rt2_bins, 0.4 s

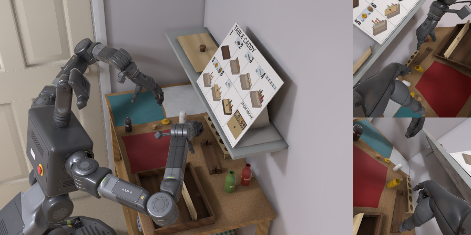R 547 -218 161, 35 -1 -93, 59 78 21, 68, tips 15 -10 124, 15 103 124, 6 44 74, -10 40 66, -21 39 60. L 453 13 244, 0 0 -100, -80 60 0, 96, tips 15 12 123, 21 -106 124, 4 -106 125, -13 -107 122, -28 -104 102. Base. Camera -270 -1378 1468, 41 65 -64, 86 -52 2

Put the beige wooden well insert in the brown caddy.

0 159 148 108 99 118 147 93 128 129 128 128 128 128 128 127 128 127 128 128 128 128 128 128 128 128 128 128 128 0 128 128 128 128 128 128 128 128 128 128 128 128 128 128 128 128 128 128
